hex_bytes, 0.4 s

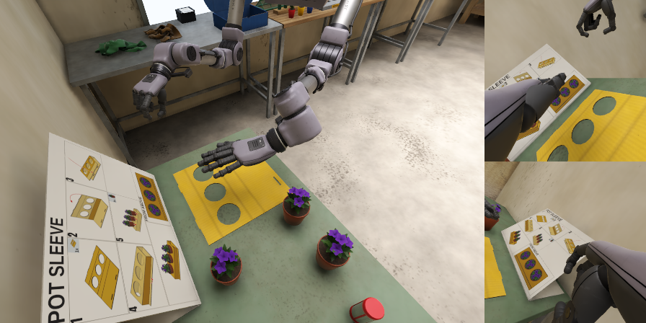R -298 433 564, -15 87 -48, -26 -50 -83, 28, tips 16 17 108, 24 76 110, 5 43 74, -11 40 66, -27 37 60. L -39 498 404, -37 93 -7, 91 38 16, 29, tips 55 -104 74, 30 -144 97, 5 -153 102, -20 -145 97, -44 -120 88. Base. Camera 1445, -3 75 66, 100 4 0

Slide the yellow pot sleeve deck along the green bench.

7FE712999800800800B398008008008008008008008008008008008008008008008018B49BA800800800B3E800800800800800800800800800800800800800800800800800800
